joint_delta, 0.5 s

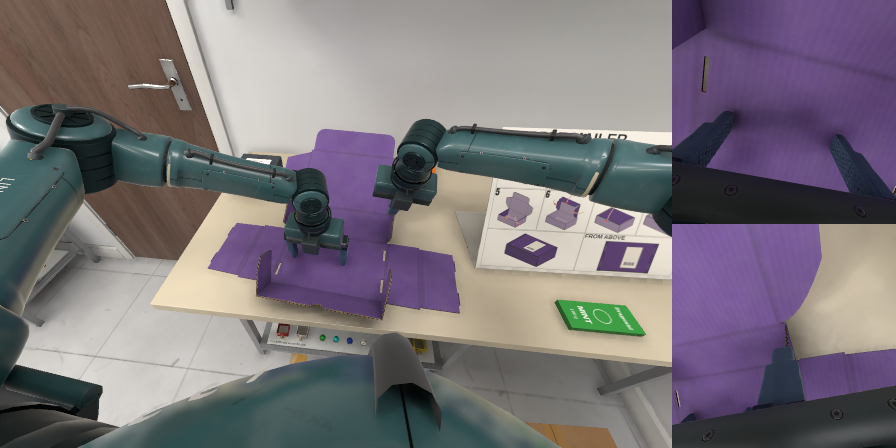R joints 91 18 -101 83 74 -67 70, 563 -30 102, 34 8 -94, 2 -100 -8, 0. L joints 89 31 -113 99 79 -65 71, 465 123 16, 11 0 -99, -1 -100 0, 104. Torso joints 376. Base. Head 11 46. Camera 106 15 505, 68 13 -72, 19 -98 0

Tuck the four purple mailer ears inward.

R503532450662389504669501 L492498496491497506498501 T497 B500500500 E500499
